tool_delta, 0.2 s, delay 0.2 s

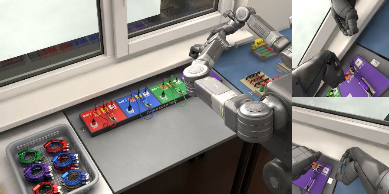R 333 1046 1526, -29 84 -46, -53 26 81, 9, tips 18 30 106, 17 64 108, 6 43 74, -10 40 66, -21 39 59. L 250 1076 1445, -22 98 1, 28 7 -96, 5, tips 18 -33 106, 18 -61 108, 6 -44 73, -10 -41 64, -22 -39 57. Base. Camera 1160, 0 67 75, 100 0 0

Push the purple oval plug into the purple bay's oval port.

R500503496499502503499t500500500i500500499m500500500r500500500l500500500 L519498527501482510499t500499499i500500500m500500500r500501502l501500502 B500500500
